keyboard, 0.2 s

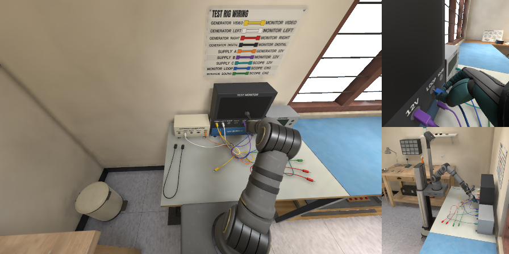R 410 584 608, -5 72 69, 100 -1 8, 0, tips 14 30 104, 13 48 105, 5 38 53. Base. Head -3 45. Camera 718, 0 71 71, 100 0 0

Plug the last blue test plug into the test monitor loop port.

> w3 x1
